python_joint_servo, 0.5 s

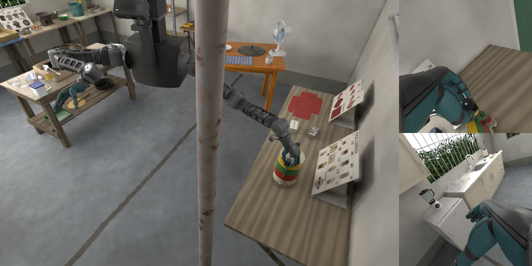R joints 98 69 -90 140 -141 103 -11, 504 -286 558, 81 17 -55, 13 -98 -12, 96, tips 15 -12 123, 21 106 124, 4 106 125, -13 107 122. L joints -14 43 50 72 30 -60 14, 289 846 232, 1 0 -100, -49 -87 0, 27, tips 15 -26 124, 24 -68 125, 6 -68 125, -10 -40 66. Torso joints 515. Base. Camera 1248 593 1219, -72 -19 -66, -25 97 -1
right.servo_j([1.705, 1.205, -1.568, 2.450, -2.464, 1.796, -0.193])
right.gripper.move(0.096)
right.move_thumb(0.015, -0.012, 0.123)
right.move_index(0.021, 0.106, 0.124)
right.move_middle(0.004, 0.106, 0.125)
right.move_ring(-0.013, 0.107, 0.122)
left.servo_j([-0.249, 0.747, 0.879, 1.265, 0.517, -1.055, 0.249])
left.gripper.move(0.027)
left.move_thumb(0.015, -0.026, 0.124)
left.move_index(0.024, -0.068, 0.125)
left.move_middle(0.006, -0.068, 0.125)
left.move_ring(-0.010, -0.040, 0.066)
torso.move(0.515)
base.move(0.000, 0.000, 0.000)

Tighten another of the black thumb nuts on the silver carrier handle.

left.servo_j([-0.249, 0.747, 0.879, 1.265, 0.517, -1.055, 0.248])
left.gripper.move(0.013)
left.move_thumb(0.015, -0.036, 0.122)
left.move_index(0.023, -0.060, 0.124)
left.move_middle(0.006, -0.059, 0.124)
left.move_ring(-0.010, -0.040, 0.065)
